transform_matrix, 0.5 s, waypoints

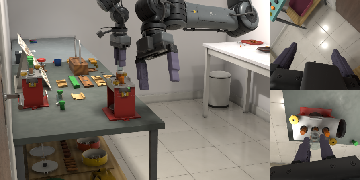R 257 -163 232, 0 0 -100, -3 -100 0, 27. L 527 493 329, 18 44 -88, 29 -88 -37, 94. Base. Camera 1136 1326 593, -52 -81 -27, -84 54 0
right matrix: 1.000 -0.026 -0.001 0.257 -0.026 -1.000 0.003 -0.163 -0.002 -0.003 -1.000 0.232; gripper: 0.027
left matrix: 0.939 0.294 0.178 0.527 0.193 -0.879 0.436 0.493 0.285 -0.375 -0.882 0.329; gripper: 0.094
base: 0.000 0.000 0.000

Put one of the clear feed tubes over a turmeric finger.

right matrix: 1.000 -0.026 -0.001 0.258 -0.026 -1.000 0.003 -0.163 -0.001 -0.003 -1.000 0.219; gripper: 0.022
